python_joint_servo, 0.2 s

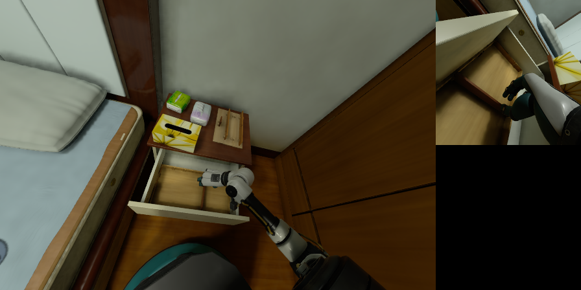R joints 4 34 118 51 -53 -51, 438 -283 81, 18 -9 -98, 57 82 3, 14, tips 15 32 124, 23 61 125, 6 61 125, -10 41 65, -22 40 58. Torso joints 20. Base. Head -33 31. Camera 298 -53 766, 37 -47 -80, -48 -84 26
arm.servo_j([0.065, 0.594, 2.058, 0.887, -0.927, -0.892])
arm.gripper.move(0.014)
arm.move_thumb(0.015, 0.032, 0.124)
arm.move_index(0.023, 0.061, 0.125)
arm.move_middle(0.006, 0.061, 0.125)
arm.move_ring(-0.010, 0.041, 0.065)
arm.move_little(-0.022, 0.040, 0.058)
torso.move(0.020)
base.move(0.000, 0.000, 0.000)
head.move(-0.583, 0.546)

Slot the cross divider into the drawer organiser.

arm.servo_j([0.056, 0.618, 2.081, 0.890, -0.926, -0.864])
arm.move_middle(0.006, 0.062, 0.125)
arm.move_little(-0.021, 0.040, 0.059)
